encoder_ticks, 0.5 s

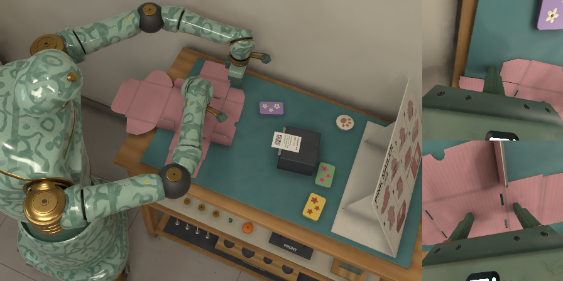R joints 100 -3 -88 73 -132 111 65, 524 78 27, 0 0 -100, -42 -91 0, 88. L joints 109 25 -103 52 -111 98 -29, 684 242 30, 1 -1 -100, -43 -90 0, 0. Torso joints 186. Base. Camera 437 -708 1358, 8 48 -87, 99 -14 1
3189,2009,1052,2875,543,3309,2783,88,3285,2327,878,2638,790,3168,1719,0,186,0,0,2048

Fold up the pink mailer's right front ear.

3177,2008,1047,2871,539,3299,2785,88,3277,2324,880,2633,788,3157,1724,0,185,0,0,2048
